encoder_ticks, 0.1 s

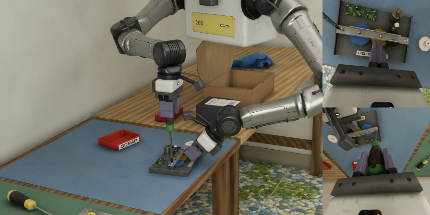R joints 74 -15 -85 65 -110 94 141, 480 197 200, 3 -4 -100, 89 46 1, 33. L joints 18 57 -58 114 -122 31 -17, 394 192 34, 34 -63 -70, -87 -48 0, 0. Torso joints 390. Base. Camera 1454 1329 707, -61 -73 -31, -76 65 -5
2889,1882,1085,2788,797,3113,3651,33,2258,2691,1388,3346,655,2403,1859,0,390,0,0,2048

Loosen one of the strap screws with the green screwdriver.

2885,1885,1083,2791,795,3110,3651,0,2256,2688,1386,3339,650,2404,1859,0,389,0,0,2048
